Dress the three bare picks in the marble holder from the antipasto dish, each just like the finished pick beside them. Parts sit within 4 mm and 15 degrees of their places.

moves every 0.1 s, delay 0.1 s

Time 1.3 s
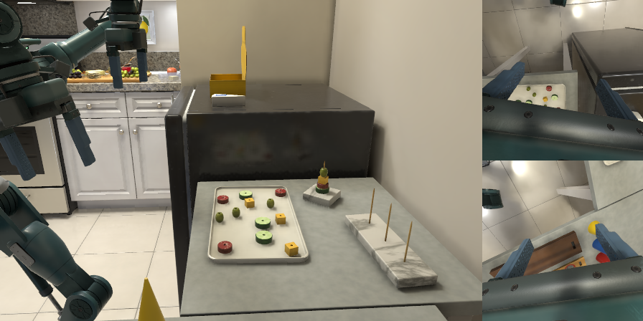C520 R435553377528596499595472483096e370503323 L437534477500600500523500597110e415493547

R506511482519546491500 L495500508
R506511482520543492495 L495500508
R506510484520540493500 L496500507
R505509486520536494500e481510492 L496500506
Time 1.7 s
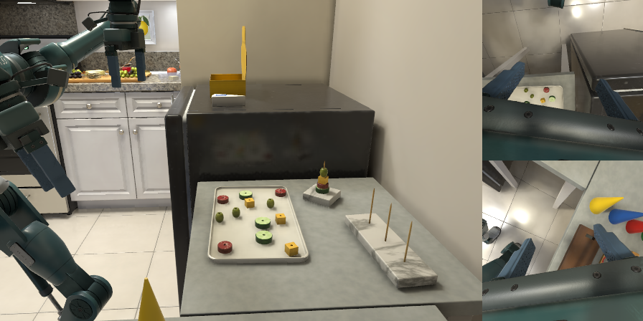C520 R438558369541591503559476423091e362510317 L435534481500600500524500597110e413495550

R505508487519532495500 L497500506
R504506488517527496500 L497500505
R502505492512519498500 L498500504
R501502497
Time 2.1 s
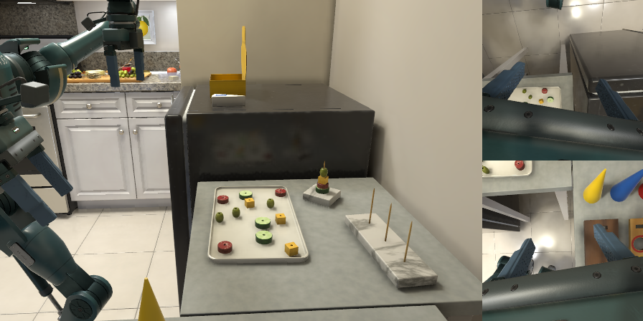C520 R440561364549587507518498402091e355514314 L433534483500600500524500597110e412496553

hold
hold
R500500500500500500500
B502499504
B506498513
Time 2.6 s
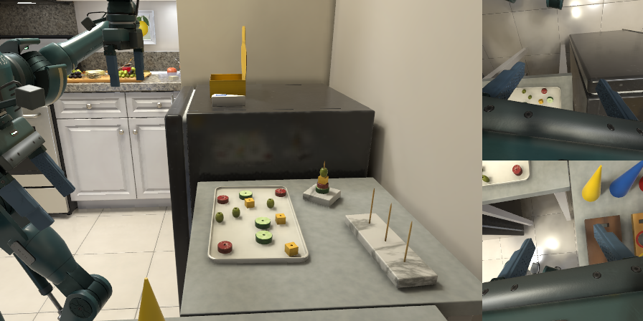C520 R440561364549587507515500401091e354515314 L433534483500600500524500597110e412496553

B511497526
B517495538
B523494550
B528493561
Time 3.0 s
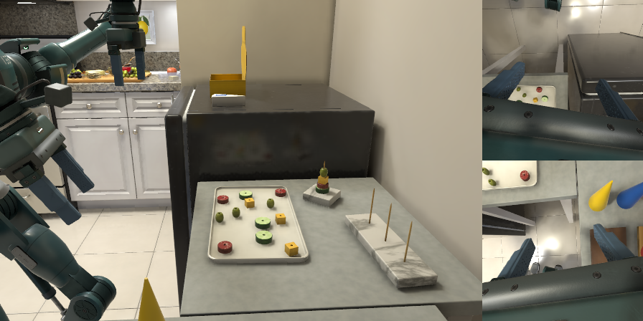C520 R449561369549587511522500402091e367515313 L434534487500600500517500599110e408496555

B531492568
B534491574
B535491576
B535491578
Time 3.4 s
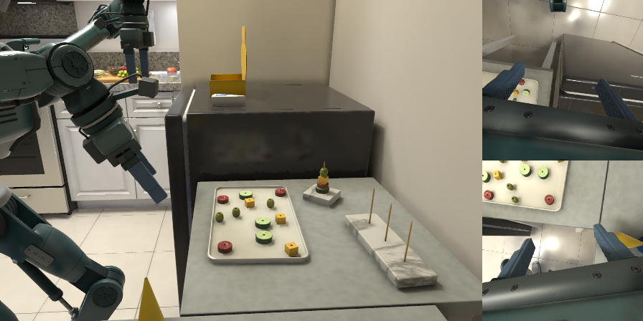C520 R474561386546587520540500408091e404515315 L437534499500600500498500600110e398496561

B534492576
B533492573
B530492566
B526493559
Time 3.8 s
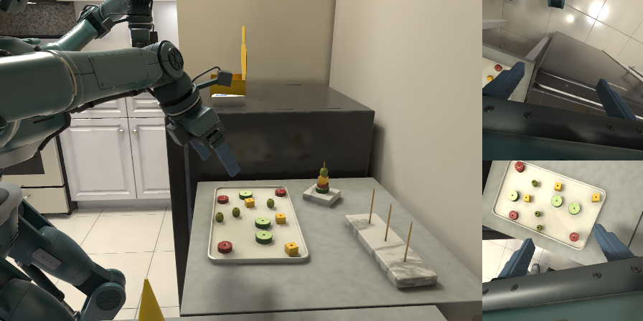C520 R498561411540587530560500420091e446515327 L436534513500600500475500597110e384496564

B522494548
B517496537
B511497524
B505498512
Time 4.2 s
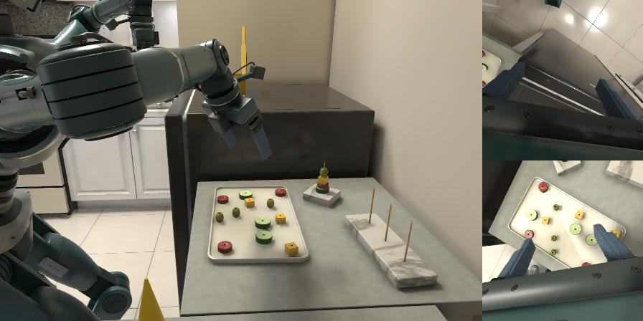C520 R511561430535587535571500429091e472515339 L435535522500600500461500592110e375496565

hold
hold
hold
hold
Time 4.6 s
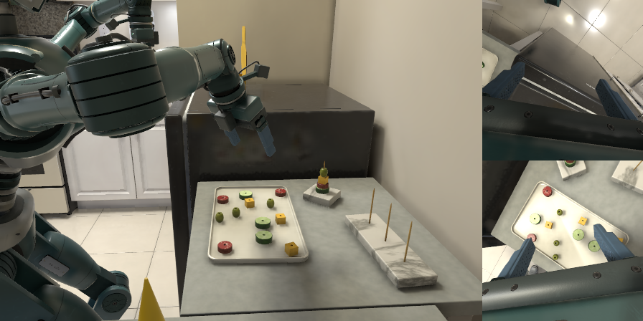C520 R512561433534587536572500431091e475515341 L434534523500600500459500591110e374496565

hold
R503509498500503500460
R507518496500506500460
R509525495500510500462
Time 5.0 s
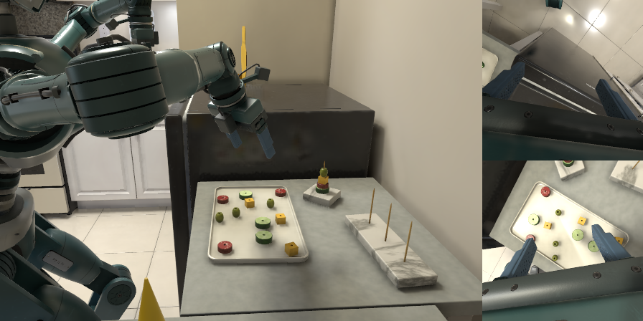C520 R513564433535587535570500429081e475516341 L434534523500600500459500591110e374496565

R509528494500513500500
R507528495500515500500
R506528496500516500500
R505528497500516499500
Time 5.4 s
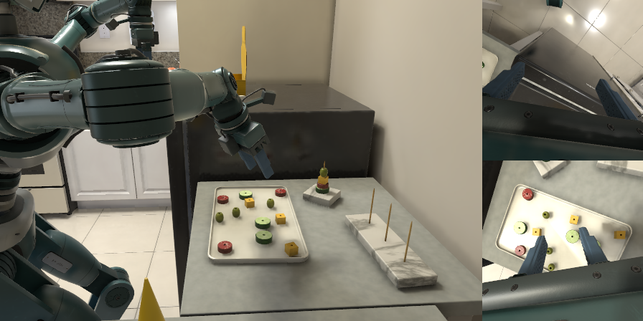C520 R517575430541587528555500417048e477519342 L434534523500600500459500591110e374496565

R505528496500515499500e509506512
R504528497500514500500e509505511
R503527497500513500500e509506513
R502525498500510500500
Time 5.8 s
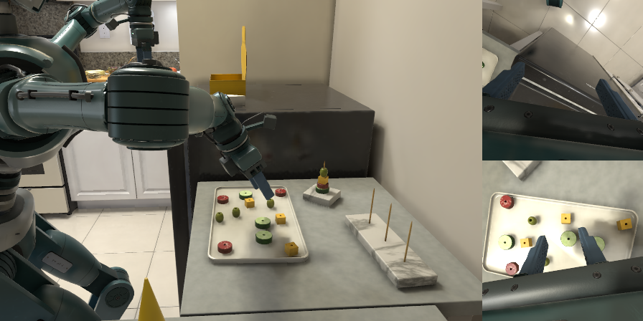C520 R519587429547586518536500407048e480521347 L434534523500600500459500591110e374496565

R502519498500507500500
R501511499
hold
hold
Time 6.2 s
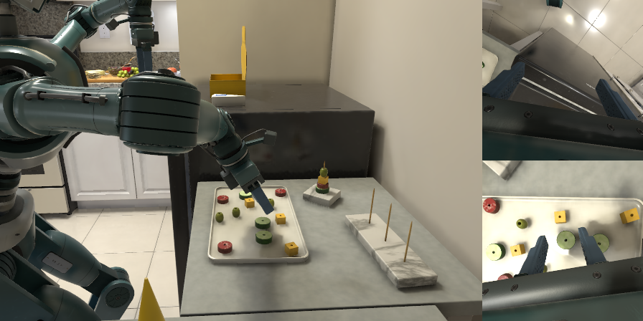C520 R519594429548586514528500404048e483524350 L434534523500600500459500591110e374496565

hold
R500508500500500500497
R501516500500500500496
R501521499
R500520500500500500497
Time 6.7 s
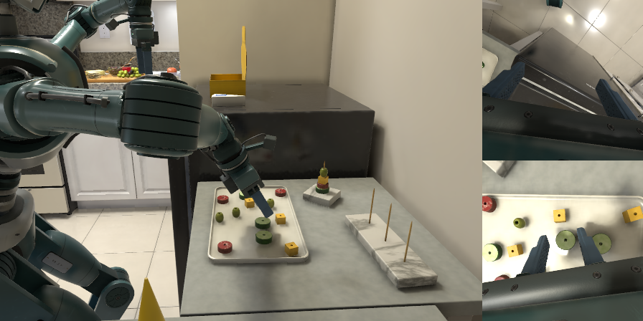C520 R520597429548586514528500404044e483526351 L434534523500600500459500591110e374496565

R500516500
R500510500
R500505500
hold
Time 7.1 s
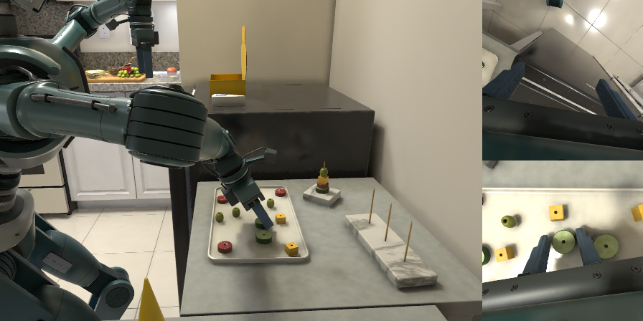C520 R520604429548586514528500404041e484529352 L434534523500600500459500591110e374496565

hold
R500500500500500500497
R500500500500500500496
hold
R500500500500500500497
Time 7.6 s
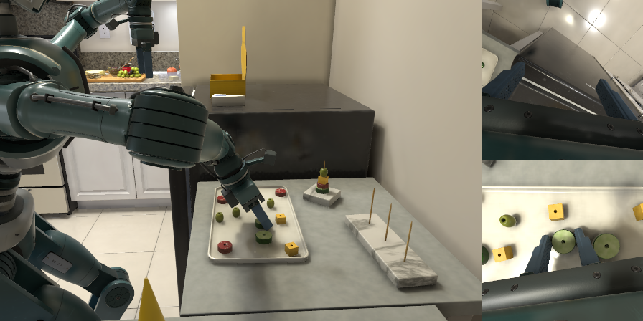C520 R520604429548586514528500404037e484529352 L434534523500600500459500591110e374496565

hold
R500500500500500500497
hold
hold
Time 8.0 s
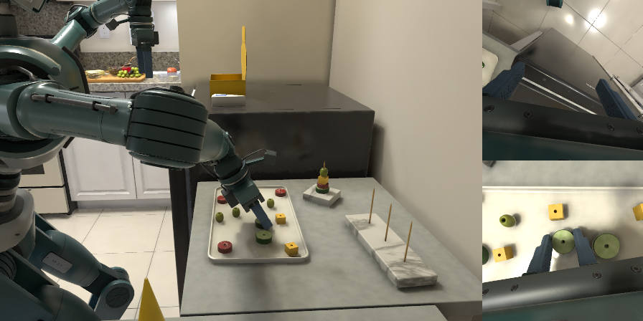C520 R520604429548586514528500404032e484529352 L434534523500600500459500591110e374496565

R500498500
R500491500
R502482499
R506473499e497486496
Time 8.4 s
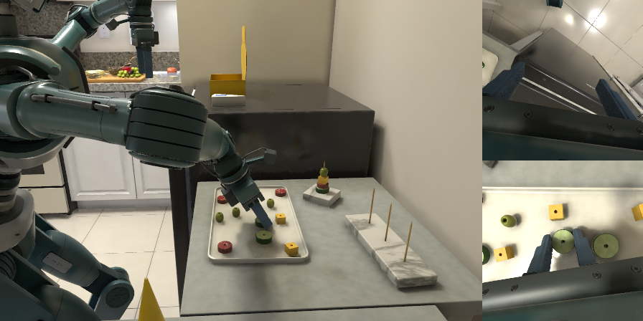C520 R520603429548586514528500404032e484528352 L434534523500600500459500591110e374496565

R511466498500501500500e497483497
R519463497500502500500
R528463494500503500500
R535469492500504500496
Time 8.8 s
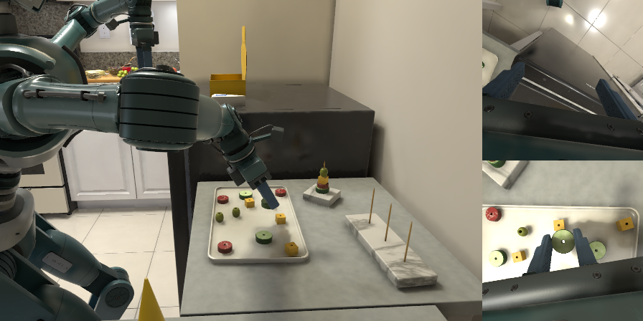C520 R524589428549586514527500404033e483522350 L434534523500600500459500591110e374496565

R540474492500504500509
R543481491500504500500
R546485491500504500497
R548490491500504500509e508495516
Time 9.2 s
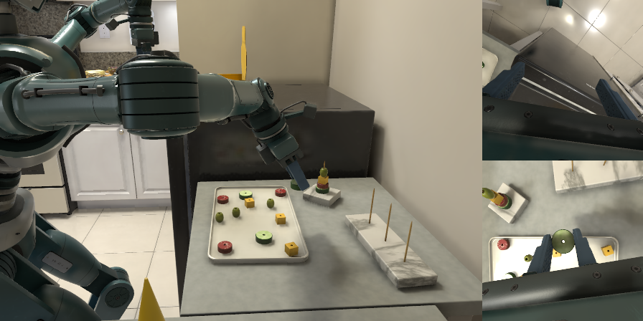C520 R541578425549587511521500402032e483519352 L434534523500600500459500591110e374496565

R548494493500504499500
R544497495500503499500
R538500497500502499500
R529501499
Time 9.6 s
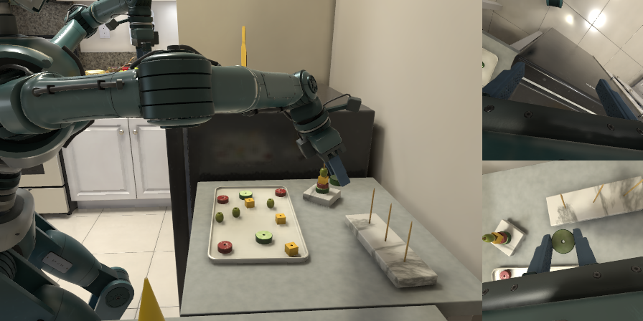C520 R561575422549587508516500401032e487519360 L434534523500600500459500591110e374496565

R521501501500501500500
R511500501
hold
hold
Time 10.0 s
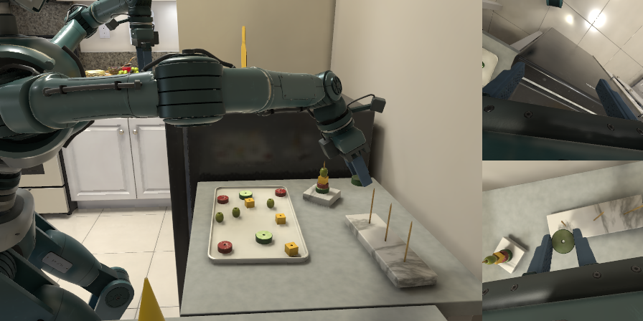C520 R570575422549587507514500401032e490520366 L434534523500600500459500591110e374496565

hold
R509500501
R517501502499501499500
R519502503
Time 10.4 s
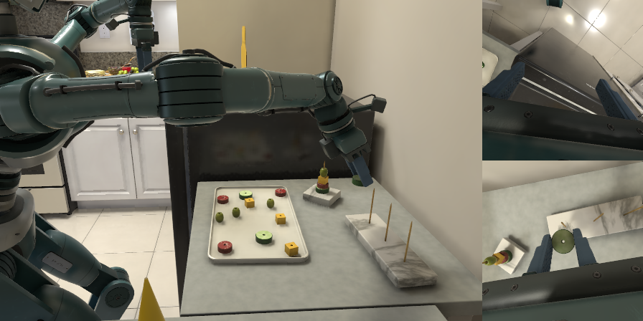C520 R571575422549587507514500401032e490520367 L434534523500600500459500591110e374496565

R515503502
R510503501
R505504500
R502507500
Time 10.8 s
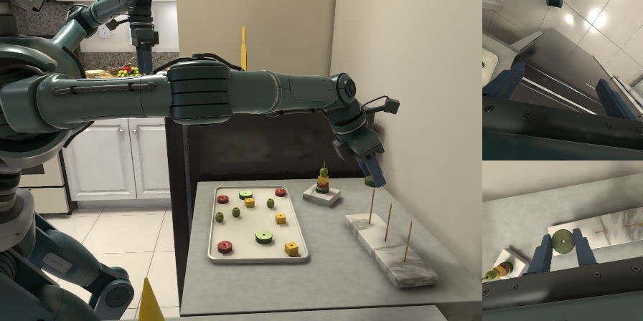C520 R578576423550587506513499401032e492522374 L434534523500600500459500591110e374496565

R500512500
R500519500
R500525500
R500531500
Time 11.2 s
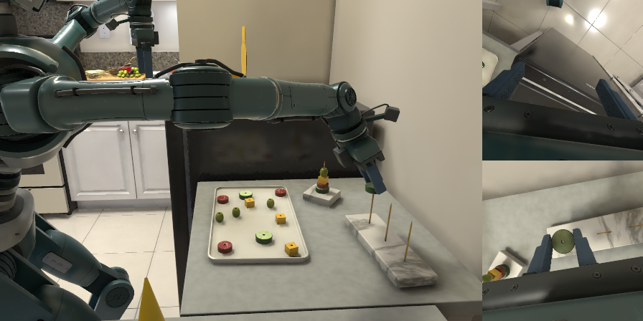C520 R578581423550586506513499401032e492524374 L434534523500600500459500591110e374496565

R500534500
R499532500
R499525500
R500517500
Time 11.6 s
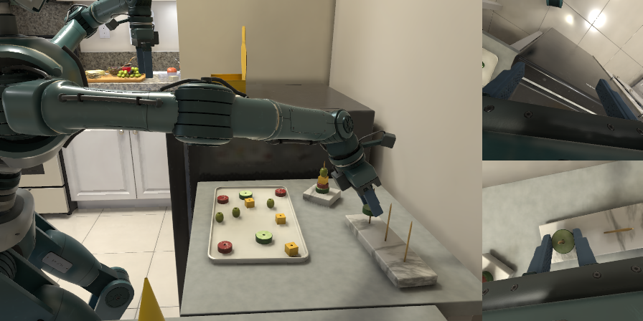C520 R578595423550586506513499401032e493530376 L434534523500600500459500591110e374496565

R500510500501500500516
R500505500
hold
hold
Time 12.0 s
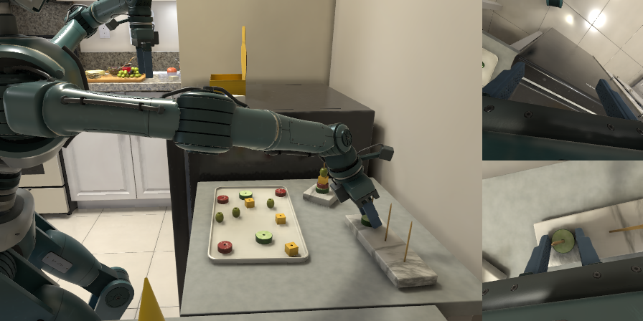C520 R578600423550586507513500401043e493533376 L434534523500600500459500591110e374496565

hold
hold
R491496499e500490493
R482493498e497486483
R471489496e493485473
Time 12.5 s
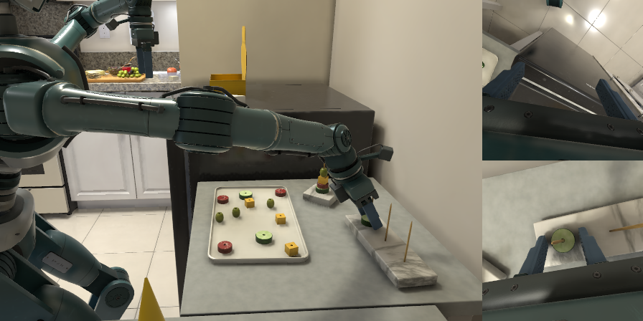C520 R577599423550586507513500401048e492532375 L434534523500600500459500591110e374496565

R464487495499499501500e490488468
R457485494499498501500e487487465
R452486493500497500500e484488463
R449489492500496500500
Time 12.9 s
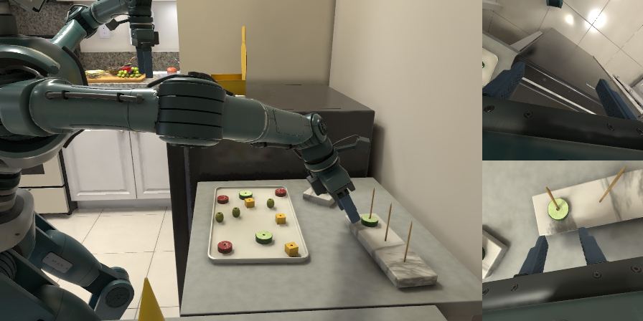C520 R563594421550587507515500401048e489526362 L434535523500600500459500591110e374496565

R447492492500495501500
R448496492500495501500
R448498492500495501500
R452501493500496501500
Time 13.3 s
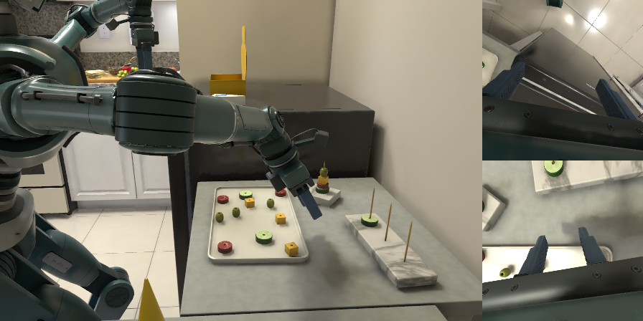C520 R541591417549586511521500402048e481524347 L434535523500600500459500591110e374496565

R457504494500497500500e484501481
R467507495500498500500
R477507496499498501500
R488505498
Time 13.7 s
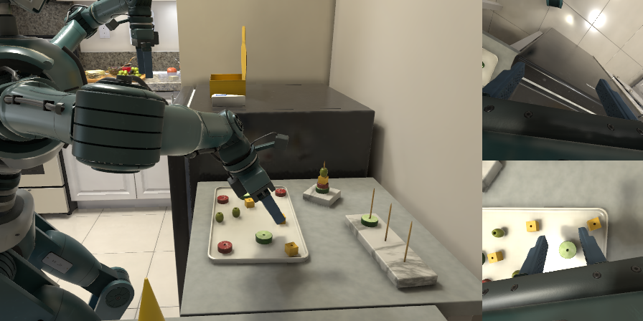C520 R523592414549586513526500403048e474525338 L434535523500600500459500591110e374497565

hold
hold
hold
R500509500501500500497
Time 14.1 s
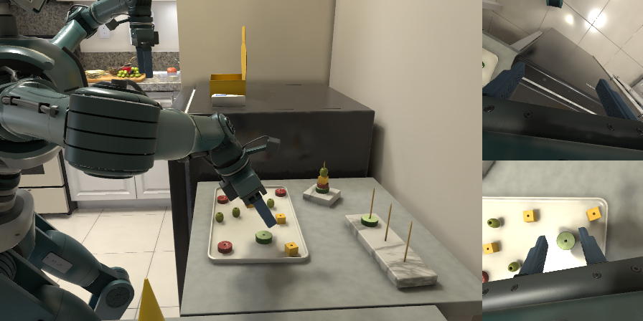C520 R520593414548587513527499404048e473525337 L434534523500600500459500591110e374497565

R499517499501500500496
R499522499500500500500
R500521500500500500497
R500517500
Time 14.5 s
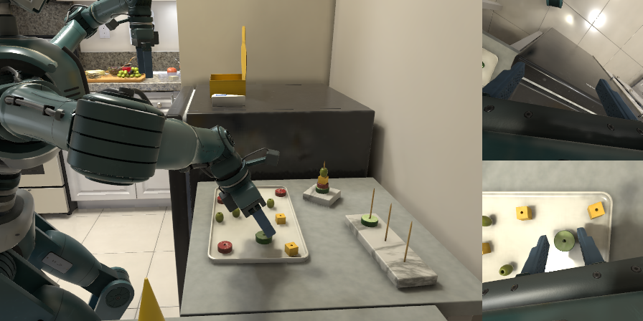C520 R519600413548587513527500404041e474527338 L434534523500600500459500591110e374497565

R500511500
R500506500
hold
hold
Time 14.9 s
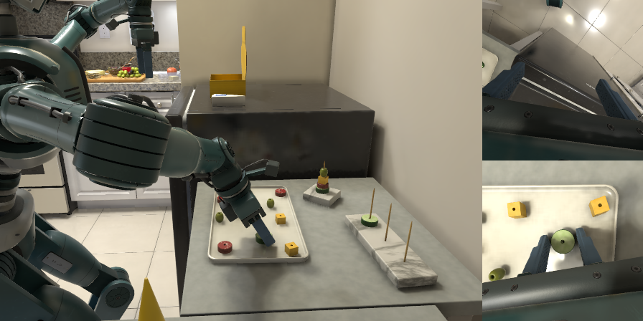C520 R519604413548587513527500404041e475529339 L434534523500600500459500591110e374497565

R500499500500500500497
hold
hold
R500500500500500500497
hold
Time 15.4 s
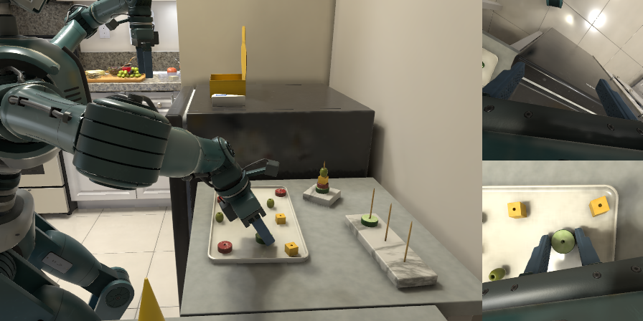C520 R519604413548587513527500404038e475529339 L434534523500600500459500591110e374497565

R500500500500500500497
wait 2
R500499500
R501491500
R502482500
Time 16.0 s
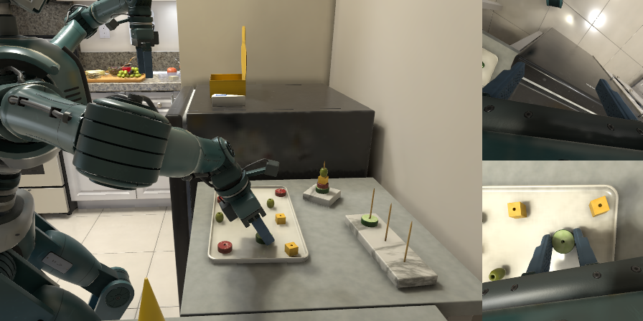C520 R519604413548587513527500404033e475529339 L434534523500600500459500591110e374497565

R506472499
R512465497500501500500e496487497
R521461494500502500500
R530463492500503500500
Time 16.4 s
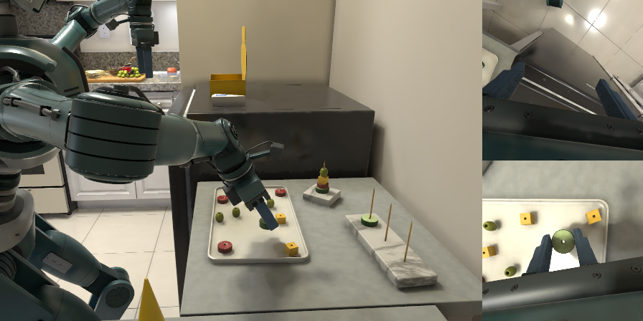C520 R522593413548587513526500403033e473526337 L434534523500600500459500591110e374496565

R537468491500504500500
R542474490500504500500
R546481488500504499500
R548486488500504499500
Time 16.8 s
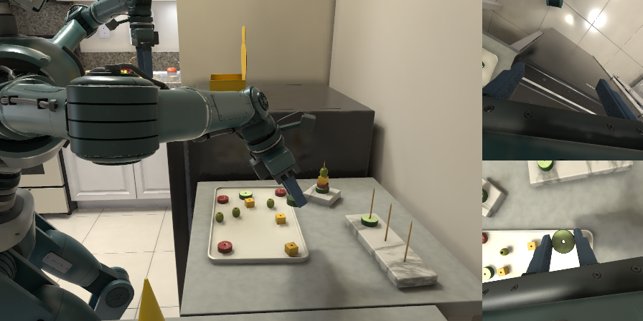C520 R537580409548587511521500402033e474522339 L434535523500600500459500591110e374496565

R549490489499504500500e514492519
R549494491499504500500
R545496493500503499500
R539500495500502499500
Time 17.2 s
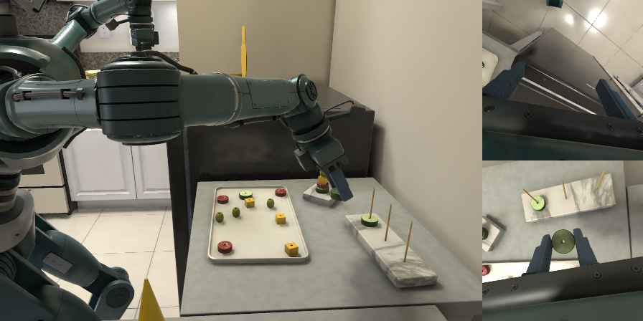C520 R558575405549587507515500401033e480519347 L434535523500600500459500591110e374497565

R531501498
R522502501500501500500
R511501501
R503500500
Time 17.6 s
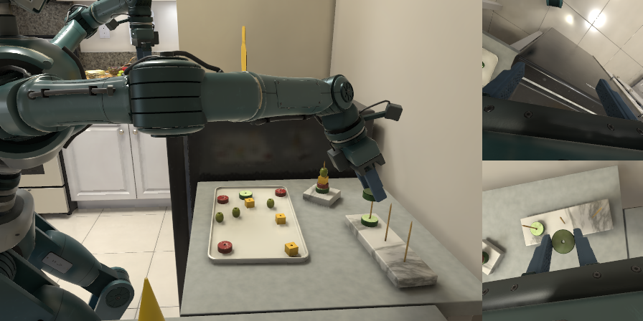C520 R571575404549587507513500401033e485520355 L434534523500600500459500591110e374497565

R500500499500500499500
R500500500
R502500500
R509500501
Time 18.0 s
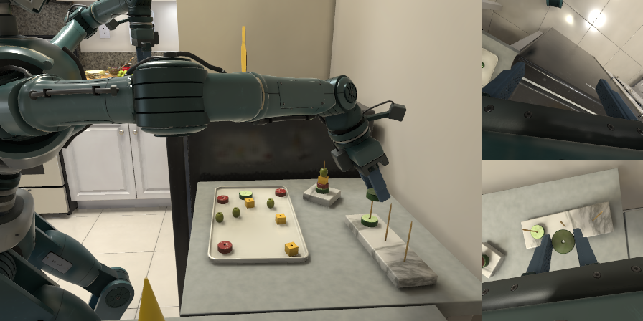C520 R572575404550587507513500401033e485520356 L434534523500600500459500591110e374497565

R517500502
R519502503
R516503503
R510504501
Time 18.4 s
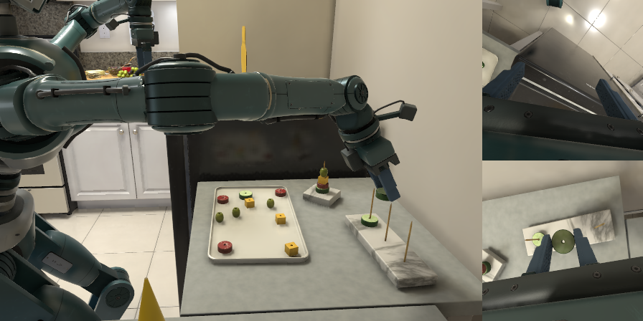C520 R578575405549587507513500401033e488521361 L434534523500600500459500591110e374497565

R505504501
R502508500
R501512500
R500518500
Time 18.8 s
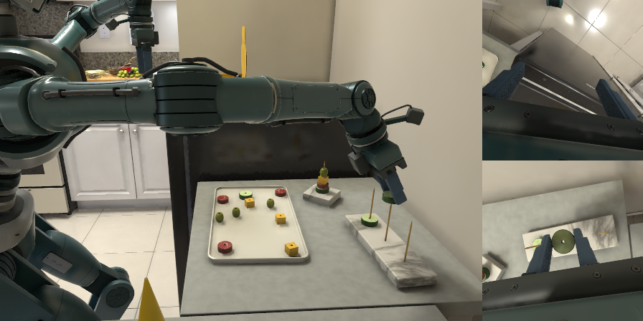C520 R581577405550587507513500401033e489523364 L434534523500600500459500591110e374497565

R500525500
R500531500
R500535500
R499531500
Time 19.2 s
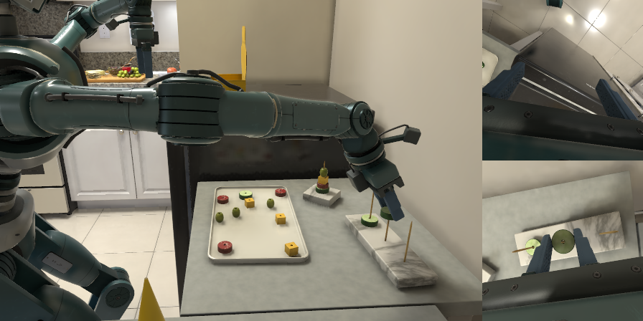C520 R581587405550587506513500401033e490527365 L434534523500600500459500591110e374497565

R499525499
R500516499
R500511500500500500514
hold
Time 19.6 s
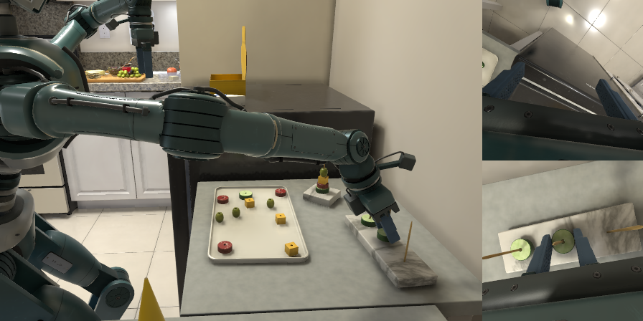C520 R581598405550587507513500401033e490532366 L434534523500600500459500591110e374497565

hold
hold
R500500500
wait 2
R491496499e497491491
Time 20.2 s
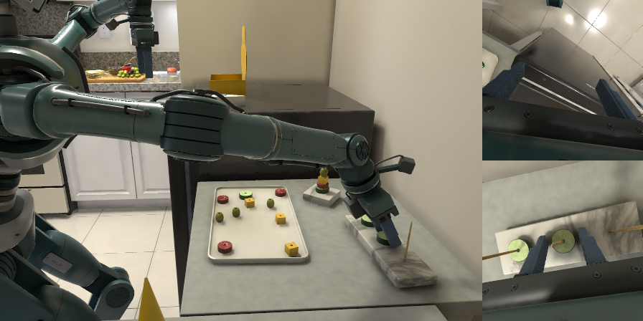C520 R581600405550587507513500401047e490533367 L434534523500600500459500591110e374497565

R481492499
R471488500
R463488504
R459487514
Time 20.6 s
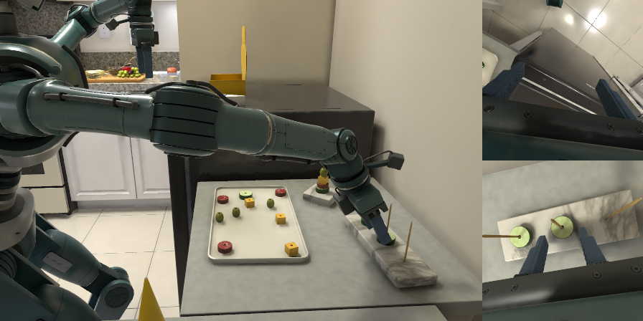C520 R573597405550586507513500401047e488528360 L434535523500600500459500591110e374496565

R456488524
R457491532500499500500
R459493537
R463496540e506494512
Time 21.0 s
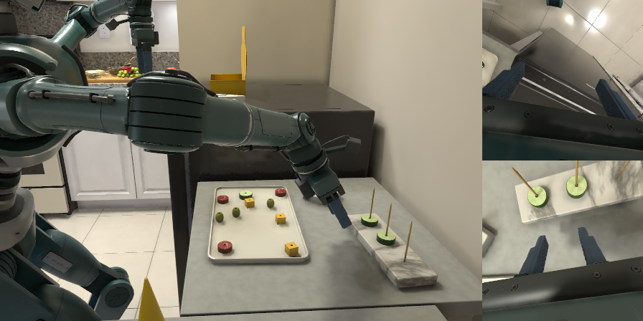C520 R555592414550586507514500401047e484524353 L434534523500600500459500591110e374496565

R463497542500499501500e509492519
R465498541
R464499542
R464500542500499501500
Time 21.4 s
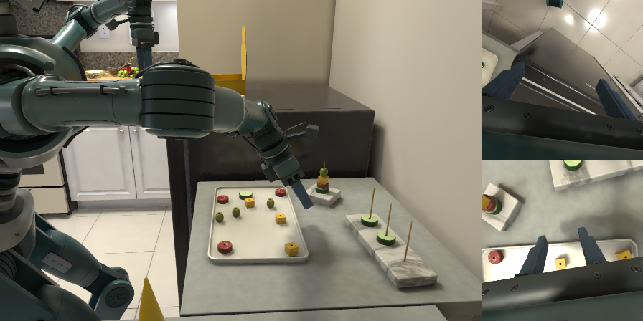C520 R540590431550586507515500401047e487522359 L434534523500600500459500591110e374496565

R465500543
R466502543500499500500e511499538
R466503542e509497538
R469504538
